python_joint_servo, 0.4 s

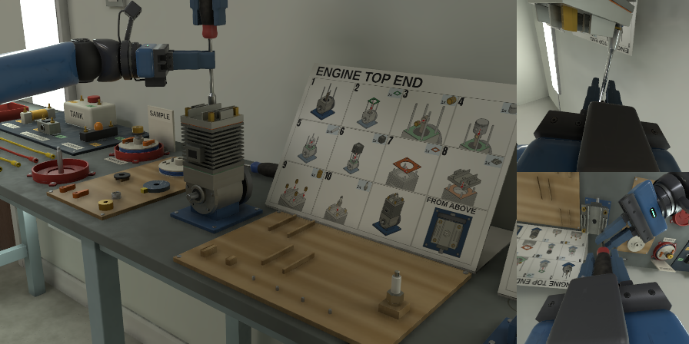R joints -32 69 30 0 -100 -164, 647 143 352, 0 0 -100, -29 96 0, 31. L joints 12 10 83 88 -58 93, 644 145 279, 69 -72 0, 72 69 0, 16. Torso joints 798. Base. Camera -102 -605 415, 72 61 -31, 65 -76 0
right.servo_j([-0.565, 1.207, 0.530, -0.003, -1.739, -2.868])
right.gripper.move(0.031)
left.servo_j([0.216, 0.176, 1.440, 1.539, -1.020, 1.628])
left.gripper.move(0.016)
torso.move(0.798)
base.move(0.000, 0.000, 0.000)

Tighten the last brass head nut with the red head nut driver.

right.servo_j([-0.565, 1.200, 0.543, -0.003, -1.742, -2.004])
right.gripper.move(0.000)
left.servo_j([0.216, 0.177, 1.429, 1.545, -1.020, 1.616])
